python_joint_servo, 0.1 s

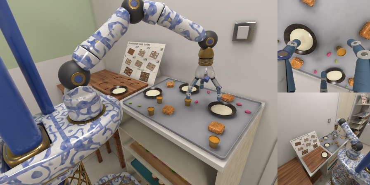R joints 7 50 -35 81 31 58 -141, 540 -263 86, 0 0 -100, -4 100 0, 136, tips 0 -76 147, 66 38 146, -66 38 146. Torso joints 586. Base. Camera -90 -569 460, 54 70 -46, 75 -65 -11
arm.servo_j([0.119, 0.873, -0.619, 1.419, 0.547, 1.019, -2.467])
arm.gripper.move(0.136)
arm.move_thumb(0.000, -0.076, 0.147)
arm.move_index(0.066, 0.038, 0.146)
arm.move_middle(-0.066, 0.038, 0.146)
torso.move(0.586)
base.move(0.000, 0.000, 0.000)

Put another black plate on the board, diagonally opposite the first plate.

arm.servo_j([0.245, 1.007, -0.616, 1.172, 0.574, 1.120, -2.468])
arm.move_thumb(0.000, -0.075, 0.147)
torso.move(0.587)
